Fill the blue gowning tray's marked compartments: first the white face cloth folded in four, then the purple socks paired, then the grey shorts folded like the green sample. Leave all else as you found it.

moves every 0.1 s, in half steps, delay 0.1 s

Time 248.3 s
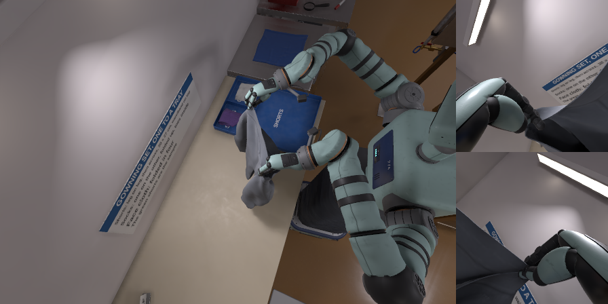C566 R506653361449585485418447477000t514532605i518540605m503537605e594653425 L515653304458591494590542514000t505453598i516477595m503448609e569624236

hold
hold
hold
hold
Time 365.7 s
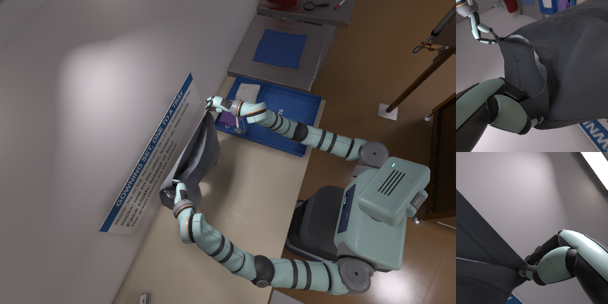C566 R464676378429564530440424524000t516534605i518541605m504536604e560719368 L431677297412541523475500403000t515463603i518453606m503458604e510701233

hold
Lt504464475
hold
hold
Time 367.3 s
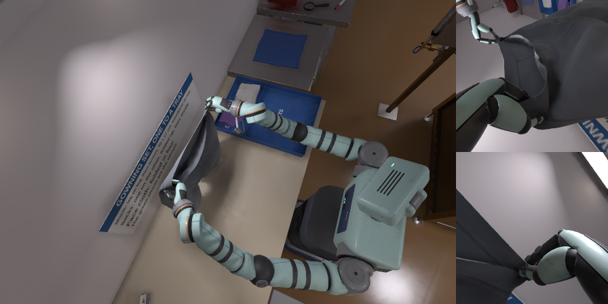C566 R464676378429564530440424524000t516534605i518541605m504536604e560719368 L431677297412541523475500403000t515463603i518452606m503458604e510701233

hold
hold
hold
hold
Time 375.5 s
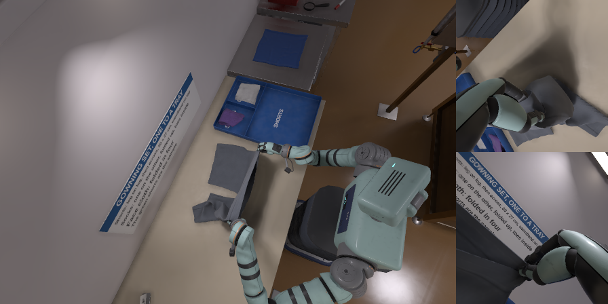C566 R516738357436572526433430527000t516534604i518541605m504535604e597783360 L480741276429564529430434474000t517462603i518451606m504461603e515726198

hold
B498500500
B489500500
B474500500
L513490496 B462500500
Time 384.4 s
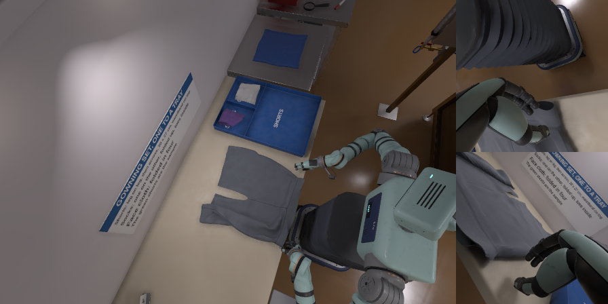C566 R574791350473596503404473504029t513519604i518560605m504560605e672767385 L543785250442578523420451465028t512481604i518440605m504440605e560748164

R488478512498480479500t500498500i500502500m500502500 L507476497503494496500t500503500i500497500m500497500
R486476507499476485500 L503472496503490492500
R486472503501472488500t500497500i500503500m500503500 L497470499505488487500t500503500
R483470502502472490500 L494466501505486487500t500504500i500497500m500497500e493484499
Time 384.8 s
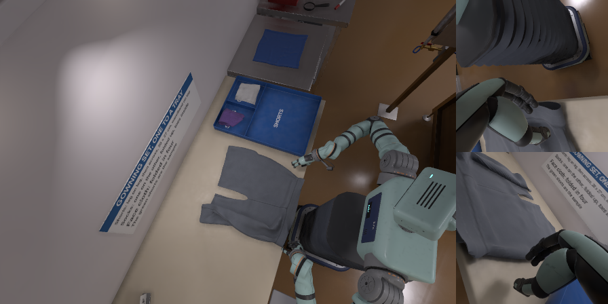C566 R571786352486599499402486486033t512517604i518562605m504562605e662754395 L544779250446581521420457458033t512484604i518437605m504437606e559743163

R480468501503472492500t500497500i500502500m500502500 L491464500505486487500t500503500
R480466496503472492500i500502500m500502500 L487464500504486485500t500505500i500495500m500496500
R481464494503472492500t500498500i500502500m500502500 L485464501504486485500t500502500i500498500
R481462494501472493500t500498500i500502500m500502500 L482462500505486487500t501505500i500495500m500495499
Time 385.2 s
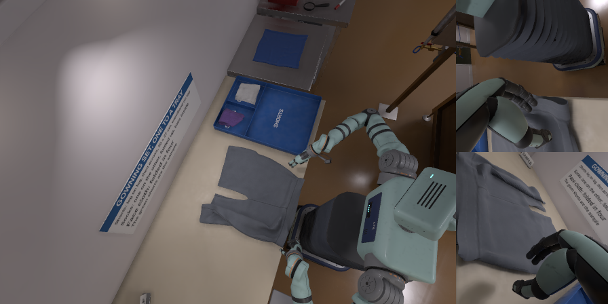C566 R566779351492600499407493465038t512514604i518565605m504565605e653745399 L541772250453586518421468448042t512488604i518433605m503433606e557738163

R483462493501472493500t500497500i500502500m500502500 L480462501505484487500t501502500i500498500m500498499
R484462490503472492500i500503500m500502500 L480464501505484487500t500505500i500495500m500495500
R488462488503472492500t500498500m500502500 L480468501503486488500t500502500i500498500m500498500
R493462486502472495500t500498500i500502500m500502500 L479470502503484488500t500506500i500495500m500495500
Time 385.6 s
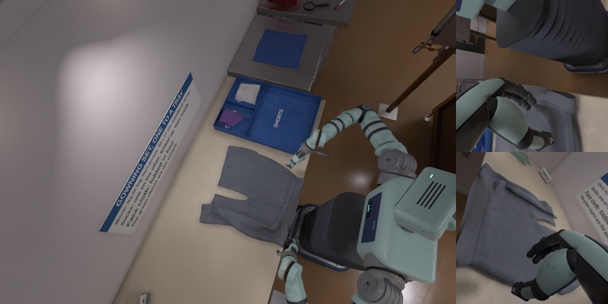C566 R563771349498600500416499445043t512512604i518567605m504567605e644739400 L536764250460590516424477439050t513492604i518429605m503429605e555733164

R494464483501472497500t500498500i500502500m500502500 L478470504504478485500t500502500i500498500m500498500
R495466480499472498500t501497500i500502500m500502500 L474470506504476485500t500506500i500494500m500494500
R496466478499472498500i500502500m500502500 L470472508503474488500t500502500i500498500m500498500
R496466473500474500500t500498500i500502500m500502500 L467474509503474488500t500506500i500494500m500494500
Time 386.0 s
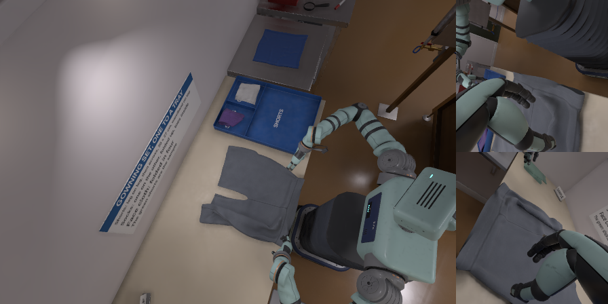C566 R561764345500600500430501428048t513509604i518570605m504569605e636736400 L530759251469594511435487425060t513497604i518424605m503424605e552730165

R497468470500474500500t500498500i500502500m500502500 L462474509505474487500t500502500i500498500m500498500
R498466468500472500500t500498500i500502500m500502500 L459474511505474487500t500506500i500494500m500494500
R497466466500474500500t500498500i500502500m500502500 L457476512502474486500t500503500i500498500m500498500
R499470467498476501500t500498500m500502500 L459478511503476488500t500506500i500495500m500495500
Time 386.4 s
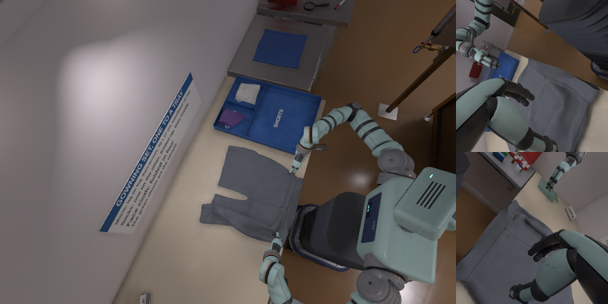C566 R560757338500600501446501416052t513507604i518572605m504572605e628733398 L521754254478597508450496413070t512502604i518419605m503419605e548728169

R501472470498478501500t500498500i500502500m500502500 L463480511502480490500t500503500i500498500m500498500
R503476474500482500500i500501500 L469484510501484493500t500504500i500496500m500496500
R502482481500486500500 L479488508502486495500m500497500
R502490490 L490492503
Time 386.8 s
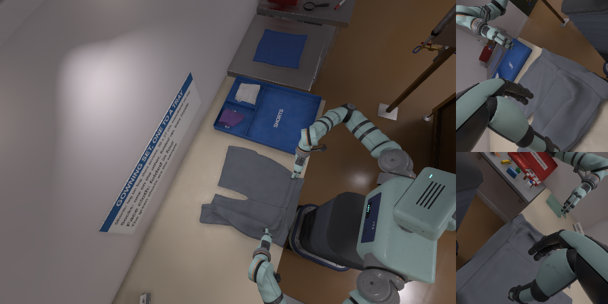C566 R560752332500600501459500409056t513505604i518573605m504573605e622731396 L514751256484599506462500408079t512507604i518414605m503415605e545727173

R503496496
hold
hold
B501500499
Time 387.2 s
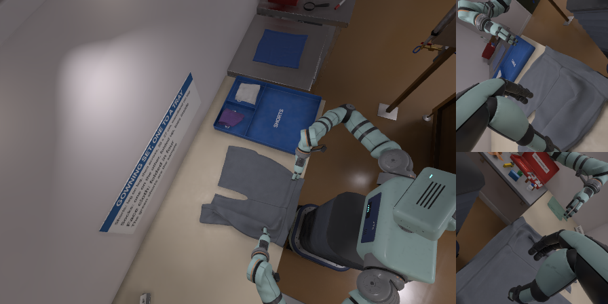C566 R560752332500600500460500409056t513505604i518573605m504573605e621731396 L513750256484598507463500407080t512507604i518414605m503415605e545727173

B507502489
B517505473
L495500503 B526508457
B532509447
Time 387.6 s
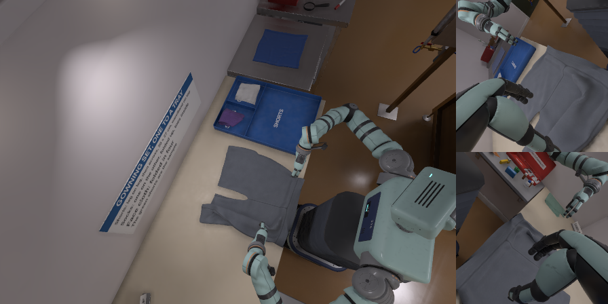C566 R559752339499600500452500412056t513505604i518573605m504573605e624732398 L507750267484598508456500410080t512507604i518414605m503415605e531727182

B534509446
B530509452
B521507465
B510503484
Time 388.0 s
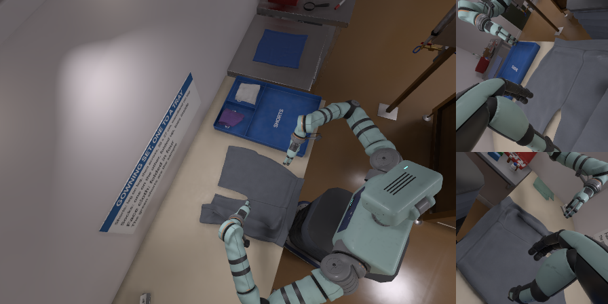C566 R554753353500600500441500420056t513505604i518573605m504573605e630731401 L492751289486599510443500418080t512507604i518414605m503415605e507727200

hold
hold
hold
hold
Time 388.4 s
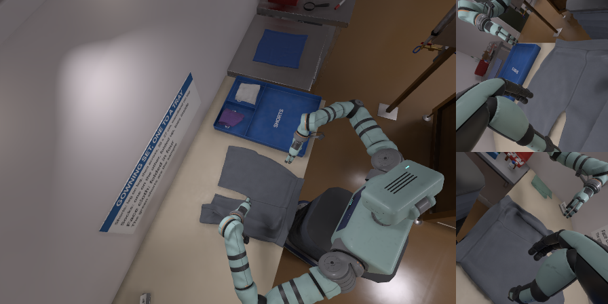C566 R557752352499600501440500420056t513505604i518573605m504573605e631731402 L495750289485598510443500418080t512507604i518414605m503415605e506727201

hold
hold
hold
hold
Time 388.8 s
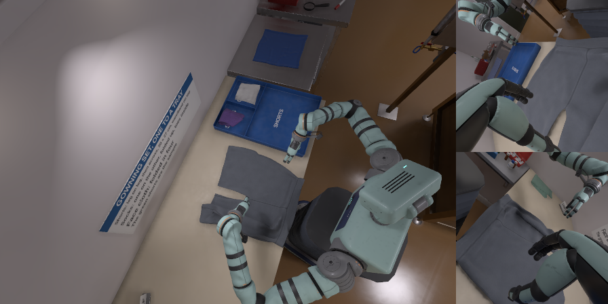C566 R556752353500600500440500420056t513505604i518573605m504573605e630731402 L493751289486598510443500418080t512507604i518414605m503415605e506727201

R504502498 L504500498
R500516500e499500507 L500516500e495514504
R499534503499500498500e500508513 L499536503499500498500e492528502
R499546503e498524514 L499548503e489540501
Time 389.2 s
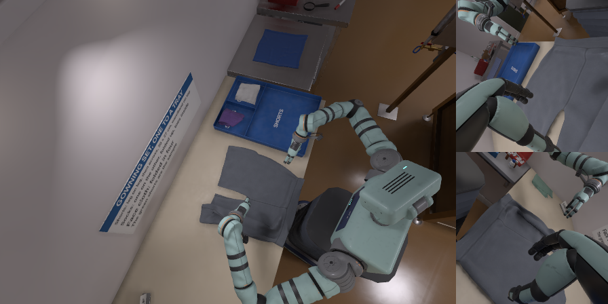C566 R556757353501600500440500420056t513505604i518573605m504573605e631733403 L494755289486599510443500418080t512507604i518414605m503415605e506730201

R498550501e498530514 L498548501e491544500
R502548499e497534512 L502546499e492544497
R505538497e497532512 L505538497e492540497
R505528497e495528513 L505530497e490534498
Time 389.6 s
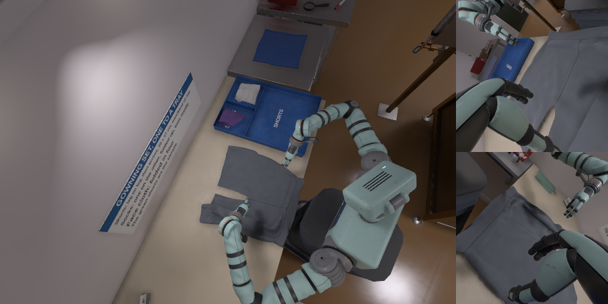C566 R555768353501600500440500420056t513505604i518573605m504573605e630739406 L493766289486599510443500418080t512507604i518414605m503415605e504739200

R505518497e495520512 L505516497e491526500
R504502498501500502500e498504505 L504500498501500502500
hold
hold
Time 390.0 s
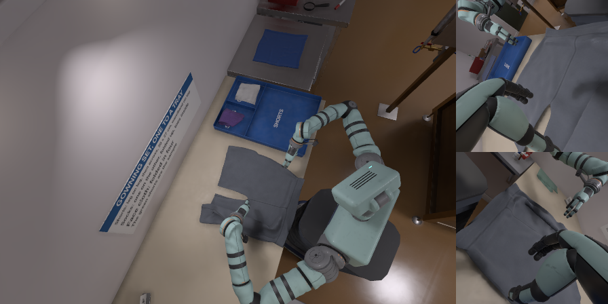C566 R556770353500600501440500420056t513505604i518573605m504573605e630741407 L493768289485598510443500418080t512507604i518414605m503415605e503742199

hold
hold
R500500487500498500500 L495500507499498498500
R499500470500496500500 L490498512499496498500
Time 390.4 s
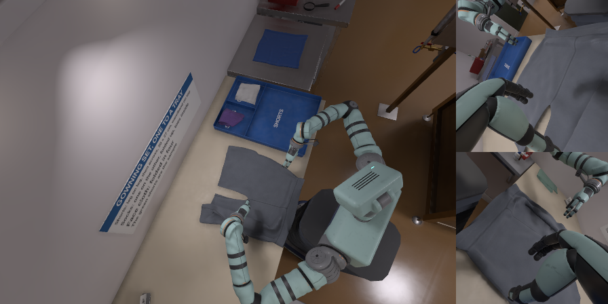C566 R556770351500600501441500420056t513505604i518573605m504573605e629741407 L493768290486599510443500418080t512507604i518414605m503415605e503742200

R498498454500494500500 L486500516499494498500
R497498444500492500500 L482502522499492498500
R497502435498492501500 L477502527499490498500
R497504430498492501500 L475504530499488498500
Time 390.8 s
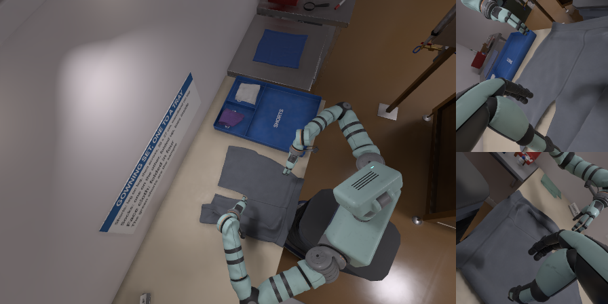C566 R555771339500600500445500417056t513505604i518573605m504573605e620742406 L489769295487599508448500414080t512507604i518414605m503415605e500744205

R498506432500490500500 L473508531499488498500
R497506435500490500500 L473510531500490500500
R497508435498490501500 L473512531500490500500
R498508436498490501500 L471512532499488498500
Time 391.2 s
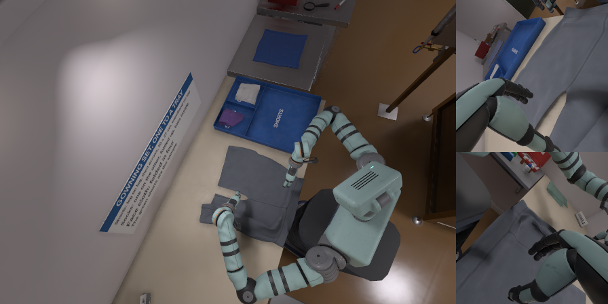C566 R553773325500600501451501413056t513505604i518573605m504573605e607744401 L482772302489599506455500410080t512507604i518414605m503415605e498746213

R500510440497492499500 L472512534499488498500
R500512440498492501500 L472514534499488498500
R499514443498490501500 L472516534499488498500
R500514445500490500500 L470518535499488498500
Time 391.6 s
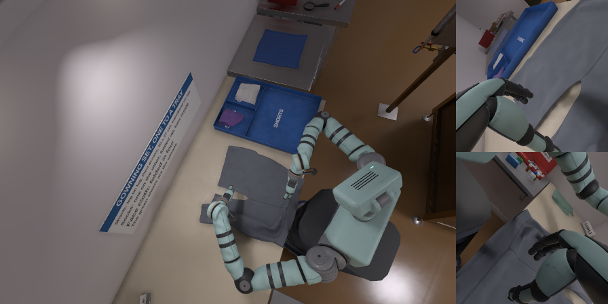C566 R553776311501600500458500409056t513505604i518573605m504573605e596746395 L475776309491600503464500407080t512507604i518414605m503415605e496749222

R501520446500494500500 L468524535498488496500
R502526450498496501500 L468530535498490492500
R501530457498496501500 L470534535498490492500
R501530462 L475534530497490493500
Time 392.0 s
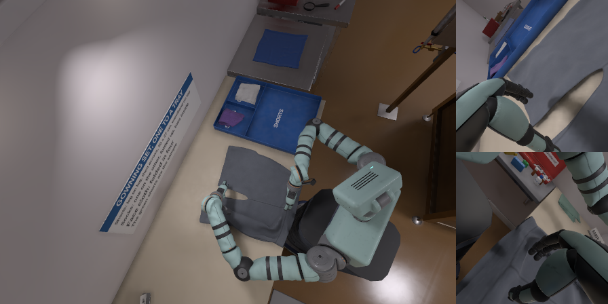C566 R552782300501600500462500408056t513505604i518573605m504573605e588750388 L468783317497600501471500404080t512507604i518414605m503415605e495752233

R501524470499498503500e485534478 L480528523497492495500
R503518479 L486522518501494497500
R503510488 L494510510500496500500
R503500496500500500500 L499500503
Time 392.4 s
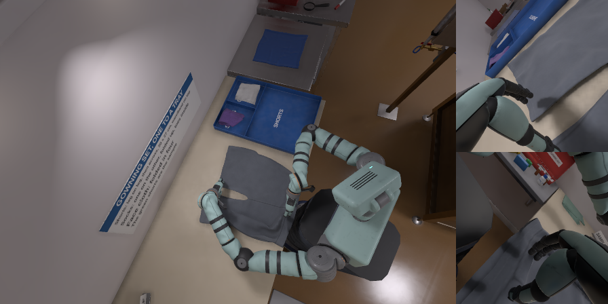C566 R552787295500600500463500407056t513505604i518573605m504573605e585755384 L464788321501600500476500403080t512507604i518414605m503415605e495754239

hold
hold
R503502501 L503500501m500499500
R503508501 L503504501t500501500i500499500m500498500
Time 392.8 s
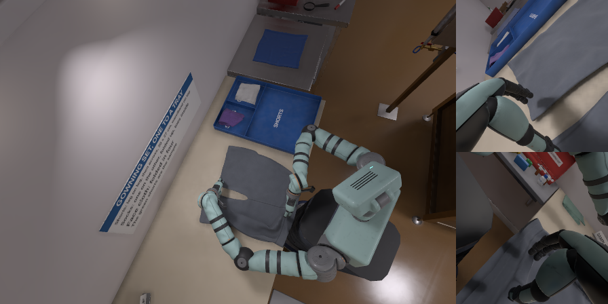C566 R552787295500600500463500407056t513505604i518573605m504573605e585755384 L464789321500600499476499403080t512507604i518414605m503414605e495754239

R504512500 L504508500
R504516498 L504512500t500502499i500498499m500498500
R504518498 L505514502502500499500
R503520501 L504514503t500502499m500498500
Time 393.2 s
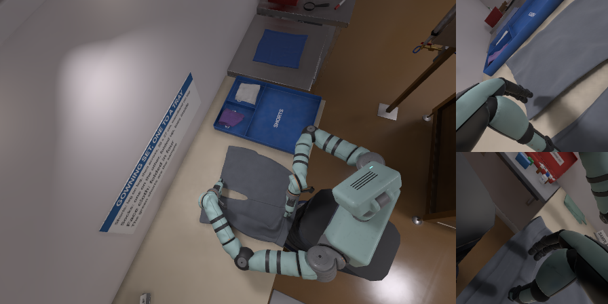C566 R552791295500600500463500407056t513505604i518573605m504573605e586758384 L464792321501600500476500403080t512509603i518414605m503412605e496756239

R503518501 L503514501i500497499
R502516499 L503514501i500496499
R502514499 L505510502
R503508501 L505506502
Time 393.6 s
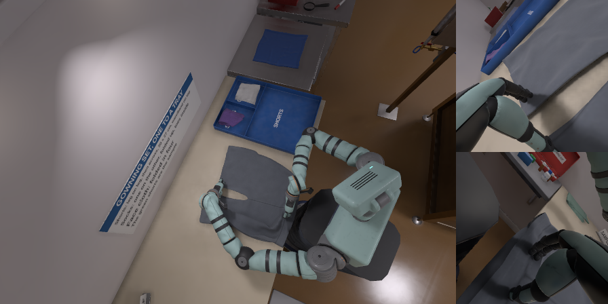C566 R552795295500600500463500407056t513505604i518573605m504573605e587762383 L464796322501600500476500403080t512510603i518412605m503411605e496758239

R503502501 L503500501501500502500
hold
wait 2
R502498499 L504498500
R502500499 L504500500
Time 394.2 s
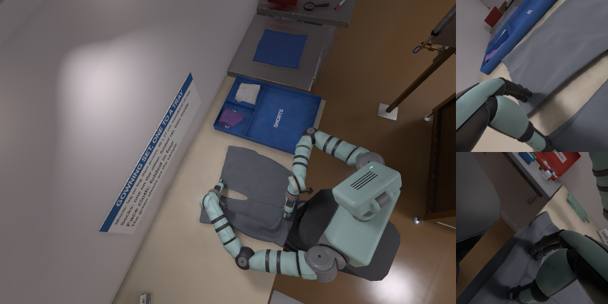C566 R552796295500600500463500407056t513505604i518573605m504573605e587762383 L464796322500600501476501403080t512510603i518411604m503411605e497758239

L502502499
R504500500 L502502499
hold
R503500501 L504498500
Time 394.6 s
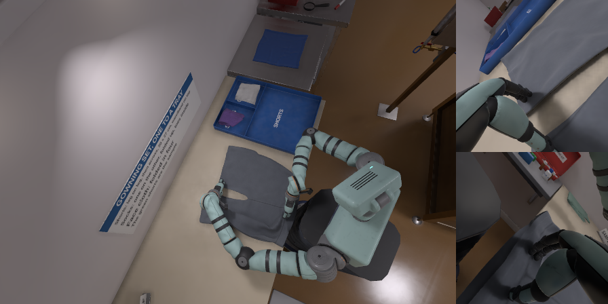C566 R552797295500600500463500407056t513505604i518573605m504573605e587763383 L464797322500600501476501403080t512510603i518411604m503411605e497759239

R502500499 L504502500
R502500499 L502504499
R503500501 L502504499
R503500501 L502504499
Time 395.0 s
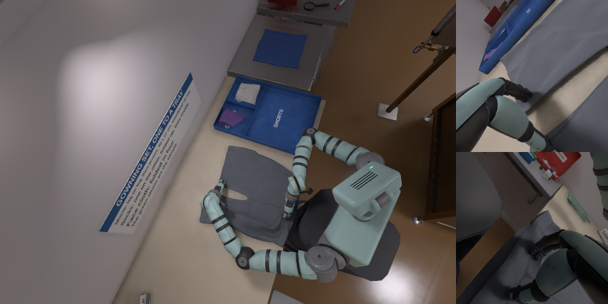C566 R552797295500600500463500407056t513505604i518573605m504573605e588763383 L465798322500600501476501403080t512510603i518411604m503410605e497759239

R502502499 L502504499
Lt501500500
L502506499
R501502502
hold
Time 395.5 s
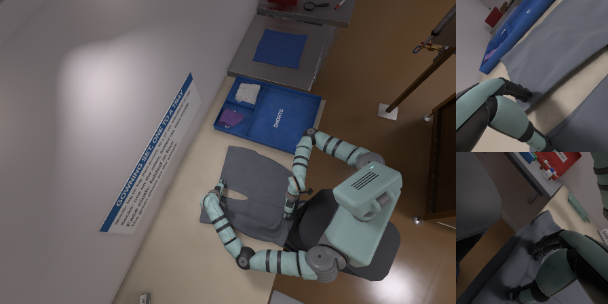C566 R552798295500600500463500407056t513505604i518573605m504573605e588764383 L465798322500600502476502403080t513511603i518411604m503410605e497759239

Lm500500501
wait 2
Rt500505500i500495500m500495500 Lt500493501i500504501m500506500
Lt500493502
Rt500505500i500495500m500495500 Li500506501
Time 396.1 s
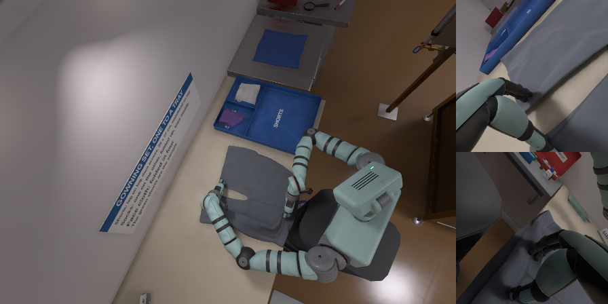C566 R552798295500600500463500407052t513507604i518571605m504570605e588764383 L465798322500600502476502403080t513508603i518413605m503412604e497760239

R502504499t500505500i500495500m500495500 L502504499i500507501m500507501
Rt500505500i500495500m500495500 Lm500507501
R503502501t500505500i500495500m500495500 Lt500498501i500505500m500507501
R501502502t500505500i500495500m500495500 Lt500502500i500505500
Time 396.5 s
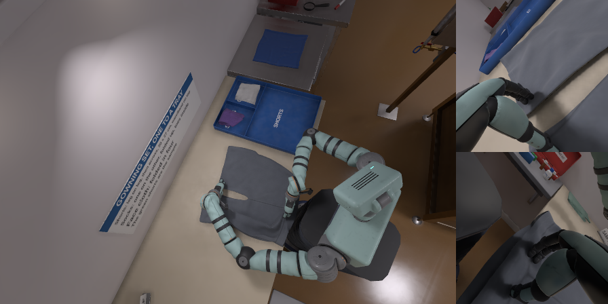C566 R552798295500600500463500407044t512509604i518567605m504566605e588764383 L465798322500600501476501403076t512507604i518419605m503418605e497759240

Rt500505500i500495500m500495500 Li500505500m500506501
Rt500505500i500495500m500495500 Li500505500m500506500
R502504499t500505500i500495500m500495500 Li500505500
Rt500505500i500495500m500495500 Li500506500m500505500
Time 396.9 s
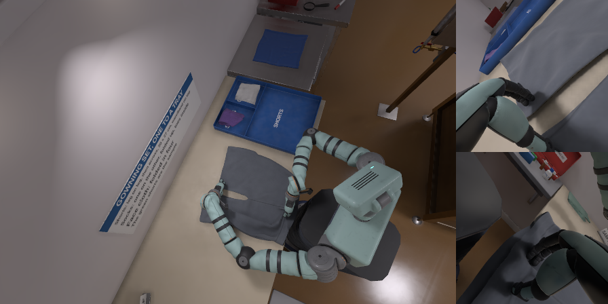C566 R552798295500600500463500407037t512512604i518563605m504560605e588764383 L465798323500600502476501403074t512509604i518423605m503421605e497759240

Ri500495500m500495500 Li500506500m500506501
Rt501505500i500495500m500495500 Li500506500
Rt501505500i500495500m500495500 Li500506500m500505500
Rt500505500i500495500m500495500 Li500506500m500505500
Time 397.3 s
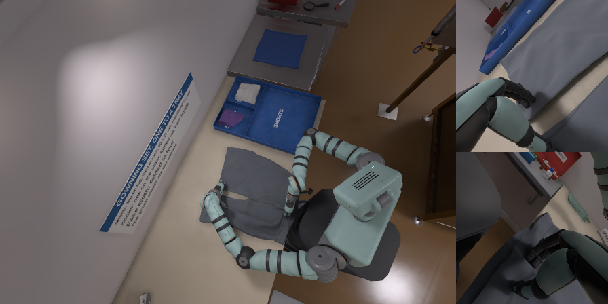C566 R552798295500600500463500407029t512515605i518558605m504555606e588763383 L465798322500600502476502403069t512509604i518428605m503426605e497759240

Rt500506500i500495500m500494500 Li500506500m500505500
Rt500506500i500495500m500494500 Li500506500m500505500
R500504500t500506500i500495500m500494500 Lm500505500
Rt501507500i500495500m500494500 Li499505500
